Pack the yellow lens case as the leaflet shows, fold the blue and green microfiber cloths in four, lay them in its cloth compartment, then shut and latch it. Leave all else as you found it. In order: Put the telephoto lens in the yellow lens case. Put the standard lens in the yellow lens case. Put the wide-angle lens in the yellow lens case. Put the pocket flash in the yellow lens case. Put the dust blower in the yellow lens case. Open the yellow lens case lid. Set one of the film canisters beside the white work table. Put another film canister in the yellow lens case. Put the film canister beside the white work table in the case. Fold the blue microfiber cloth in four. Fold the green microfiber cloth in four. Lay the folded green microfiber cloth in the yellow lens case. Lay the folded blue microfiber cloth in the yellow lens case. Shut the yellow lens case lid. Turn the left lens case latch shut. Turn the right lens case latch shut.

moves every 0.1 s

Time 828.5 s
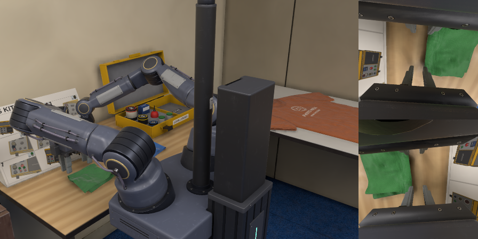C523 R409691593495599486422505563030e482599609 L394691574504600497577495437030e396605504

R498480501505500505500 L497478499504500505500
R502478497504500502508 L499473493503500503508
R502476491504500499500 L500468484
R502477488504500497508 L500466476500500500508e497478474
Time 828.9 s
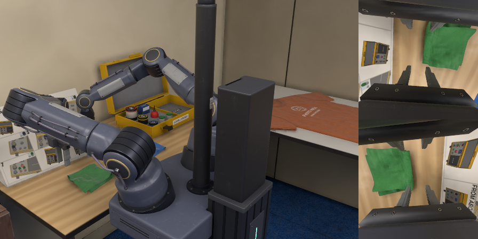C523 R409682591493599492422499563045e483590607 L393680570500600500578500437044e396595497

R501479484503500497500 L501465469
R501482482503500497506 L504465465500500500508
R502486481504500497500 L508466463500500500500
R502491481504500497500 L509469463499500500506
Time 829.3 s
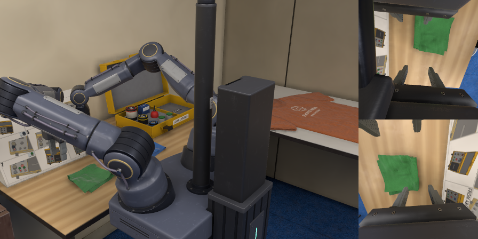C523 R409675584498600498422500563052e481584601 L394665555500600501578501437060e396583482

R501495484503500498500 L509476467
R500497487502500498500 L508483472e506486474
R501499491 L507489481500500499500
R501499495500500500503 L505494488
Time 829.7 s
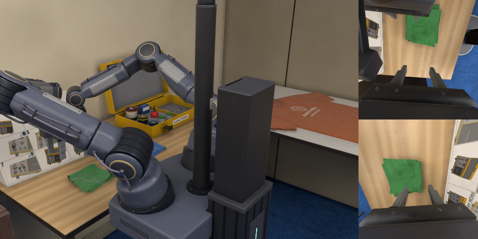C523 R409675579500600500422500563052e478582597 L397659545500600500578500437060e399576471

R501499498 L504496494
L503499497500500500503
hold
hold
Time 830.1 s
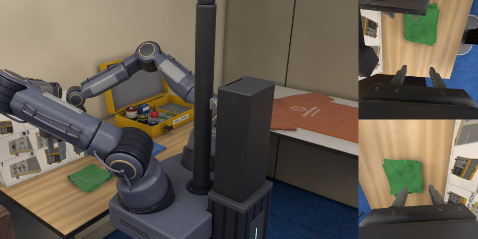C523 R409674579500600500422500563055e478582597 L398659544500600500578500437060e400574469

hold
hold
L501499500
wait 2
L501499500
hold
R501499501
hold
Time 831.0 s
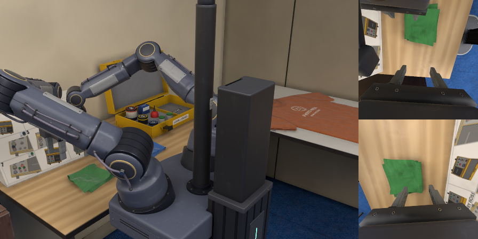C523 R409674579500600500422500563055e478582597 L398659544500600500578500437063e400574469

hold
hold
R503504498
R504510496
R505518494
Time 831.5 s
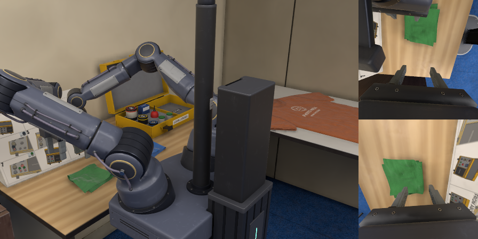C523 R410677578500600500422500563055e478583597 L398659544500600500578500437063e400574469

R505523493e494513502
R506526494
R505526496
R504525497
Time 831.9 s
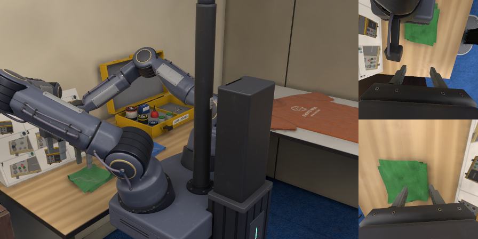C523 R412688576500600500422500563055e475588598 L398659544500600500578500437063e399574470

R502522498
R501518500
R501514500
R501508500
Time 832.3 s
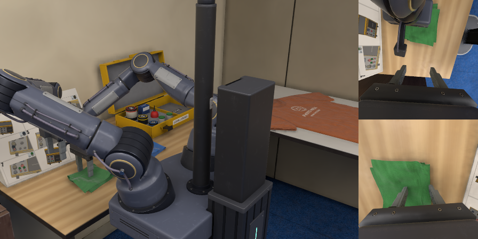C523 R412696576500600500422500563055e473592597 L398659544500600500578500437063e399574470

R501505500
hold
R501500500500500500497
R501500500500500500508
hold
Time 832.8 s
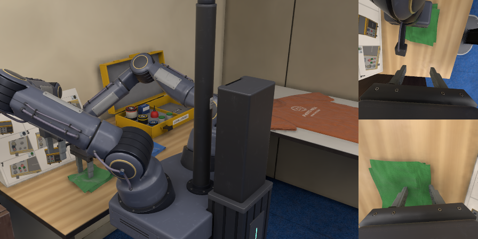C523 R412697576500600500422500563055e473593597 L398659544500600500578500437063e399574470

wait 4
R501501500
R501501500500500500495
hold
R501501500500500500495
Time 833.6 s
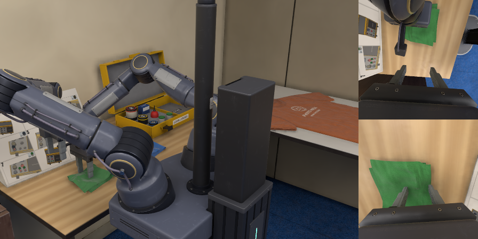C523 R412697576500600500422501563053e473594597 L398659544500600500578500437063e399574470

hold
hold
R500501500501500501500
R500501500501500501494
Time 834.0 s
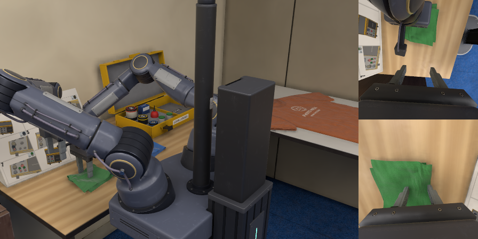C523 R412697576500600500422500563049e473594597 L398659544500600500578500437063e399574470

hold
hold
hold
R501501500500500500494
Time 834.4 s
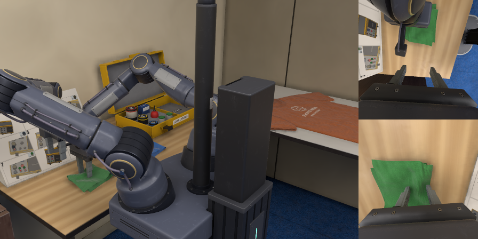C523 R412697576500600500422500563043e472593597 L398659544500600500578500437063e399574470

hold
hold
R501501500500500501493
hold
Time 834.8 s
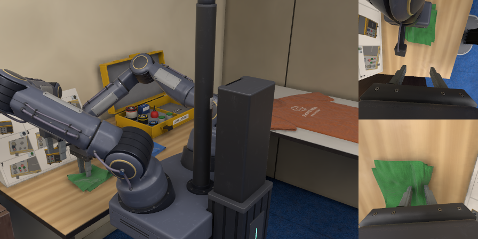C523 R412697576500600500422500563031e473593597 L398659544500600500578500437063e399574470

hold
hold
R501501500500500500494
hold
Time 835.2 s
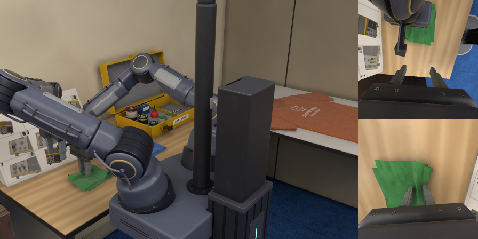C523 R412697576500600500422500563025e473593597 L398659544500600500578500437063e399574470

hold
hold
R501501500500500500494
hold
hold
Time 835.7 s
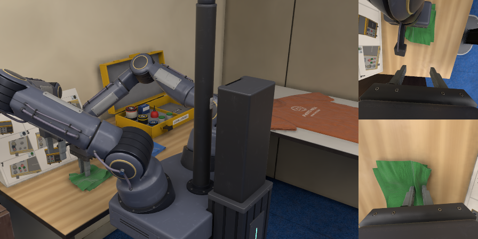C523 R411697576500600500422500563019e473594597 L398659544500600500578500437063e399574470

hold
R502501500501500500492
hold
hold
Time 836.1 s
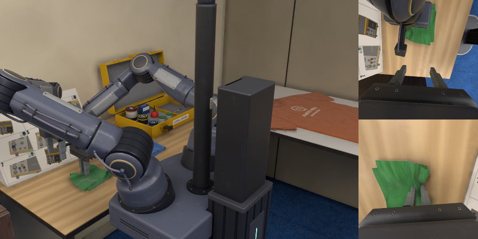C523 R411697576500600500423500563012e472593597 L398659544500600500578500437063e399574470

hold
R502502500500500500495
hold
hold
hold
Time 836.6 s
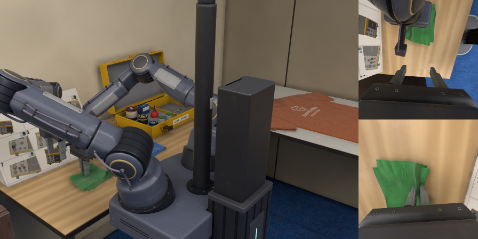C523 R412697576500600500423500563009e472593597 L398659544500600500578500437063e399574470

R501501500500500500495
R501501500500500500495
hold
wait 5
R501498500
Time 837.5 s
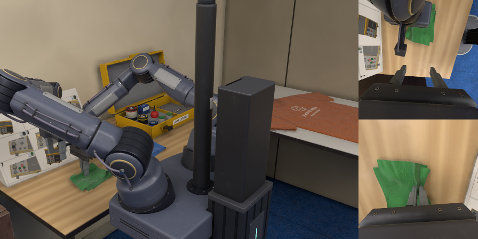C523 R412697576500600500423500563005e473593597 L398659544500600500578500437063e399574470

R502494500
R502487499
R503482497
R505479496
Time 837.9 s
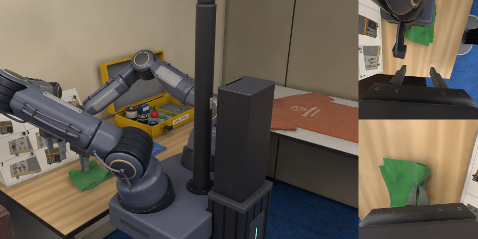C523 R412691575500600500423500563005e474590597 L398659544500600500578500437063e399574470

R506478496
R505480497
R505484497e506494503
R503491499e504498503
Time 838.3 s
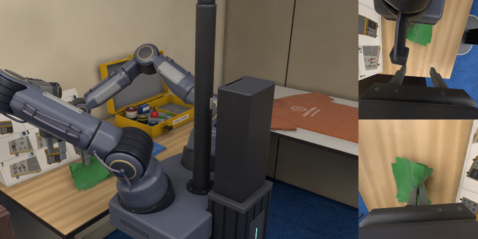C523 R414684574500600500423500563005e477585597 L398659544500600500578500437063e399574470

hold
R501499500
hold
R501498499
R503492498
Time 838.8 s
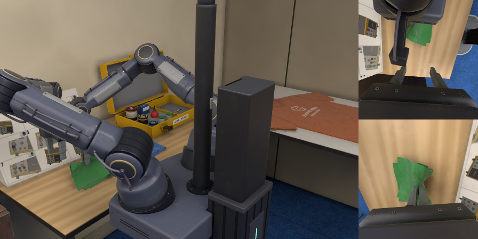C523 R414683574500600500423500563005e477584597 L398659544500600500578500437063e399574470

R505485497
R507476496
R510470494
R513466492
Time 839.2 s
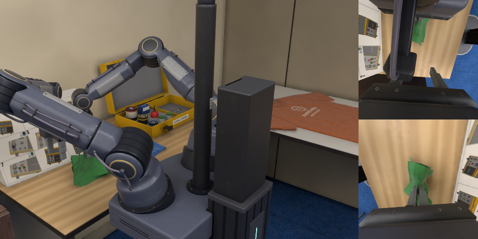C523 R417673572500600500423500563005e481578597 L398659544500600500578500437063e399574470

R517464490
R521465488
R524467486
R528469484e522478499
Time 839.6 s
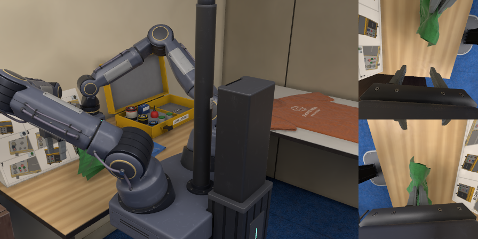C523 R426659566500600501423499563005e489567596 L398659544500600500578500437063e399574470

R531472482
R533477482
R534481481
R531487482
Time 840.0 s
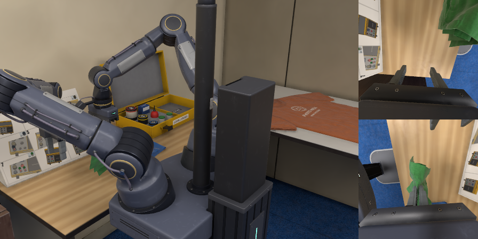C523 R439649559500600501423499563005e499557594 L398659544500600500578500437063e399574470

R528491484
R522495488
R515497491
R508498495
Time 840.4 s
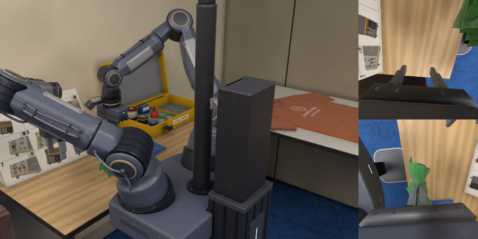C523 R447648554500600500423500563005e505553592 L398659544500600500578500437063e399575470

R503499498
hold
hold
hold
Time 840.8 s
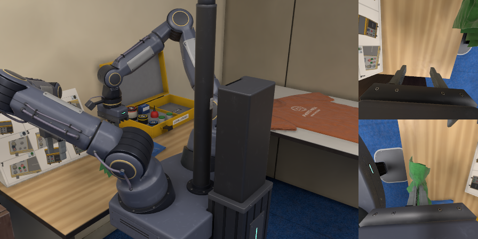C523 R447648554500600500423500563005e505552592 L398659544500600500578500437063e399575470

hold
hold
B501497500
B503491500
B505482500
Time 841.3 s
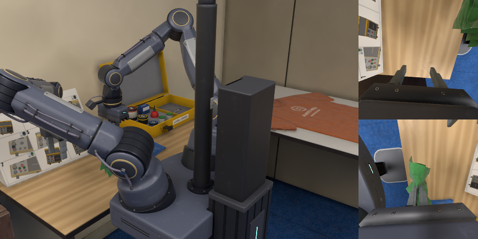C523 R448648555500600501423500563005e505552593 L398659546500600500578500437063e400574471

B508474500
B511466500
B513459500
B514454501
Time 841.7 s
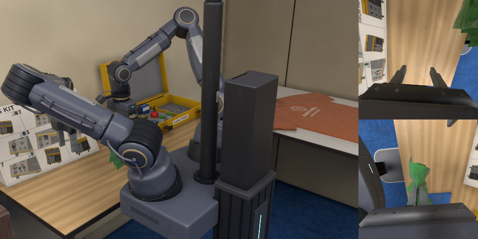C523 R454648570500600500423500563005e511552606 L404659561500600500578500437063e405575484

B516447501
B518443500
B520438500
B521435500
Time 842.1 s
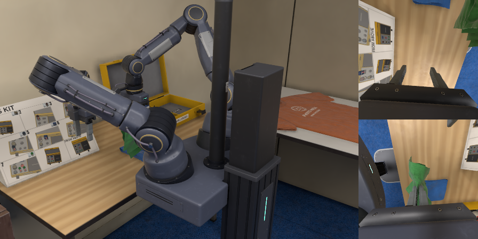C523 R463648594500600500423500563005e520552629 L414659584500600500578500437063e414575507

B521432501
B521431500
B522429500
B522431500
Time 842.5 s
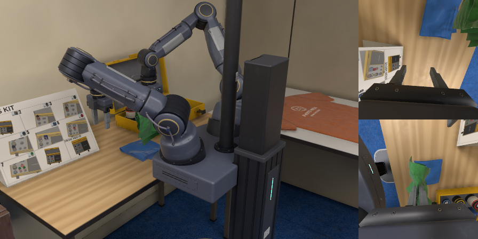C523 R475648623500600500422500563005e531552658 L426659613500600500578500437063e426574535

B522432501
B521434501
B519438500
B518442500
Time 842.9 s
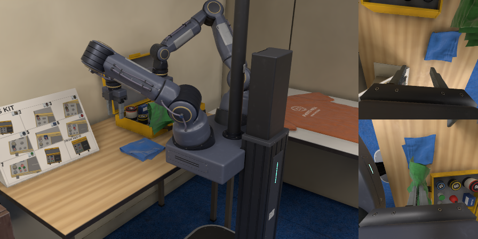C523 R486648650500600500422500563005e542552685 L436659640500600500578500437063e437574562

B517446500
B515452500
B512460500
B511466500
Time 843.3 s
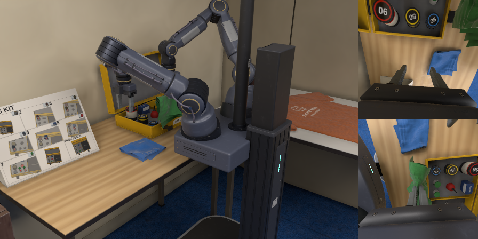C523 R493648668500600500422500563005e550552705 L444659658500600500578500437063e445574582

B509473500
B506481500
B503488500
hold
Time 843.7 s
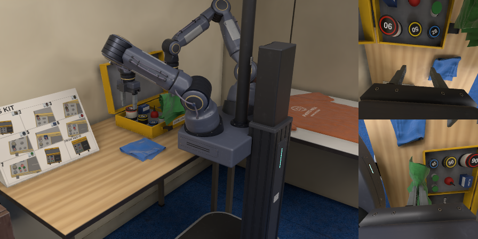C523 R496648676500600500422500563005e553552714 L447659666500600500578500437063e448574591

hold
hold
hold
hold
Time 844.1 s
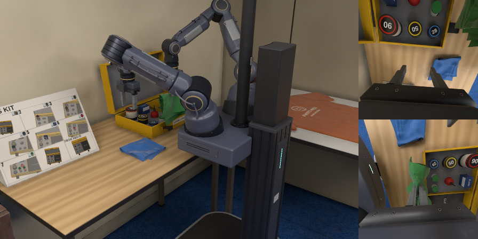C523 R496648675500600500422500563005e553552714 L446659665500600500578500437063e448574591

hold
hold
hold
hold
